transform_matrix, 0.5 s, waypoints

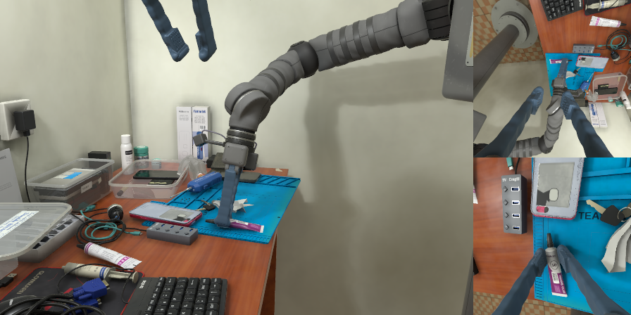R 561 -173 25, 23 20 -95, -25 -93 -25, 19. L 626 20 375, -32 -41 -85, 80 -61 -1, 32. Camera 642 593 359, -14 -96 -25, -99 14 0
right matrix: 0.940 -0.254 0.230 0.561 -0.300 -0.933 0.196 -0.173 0.165 -0.254 -0.953 0.025; gripper: 0.019
left matrix: 0.511 0.796 -0.325 0.626 0.681 -0.605 -0.413 0.020 -0.525 -0.010 -0.851 0.375; gripper: 0.032

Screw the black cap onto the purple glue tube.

right matrix: 0.940 -0.254 0.230 0.561 -0.300 -0.933 0.197 -0.173 0.164 -0.254 -0.953 0.025; gripper: 0.032
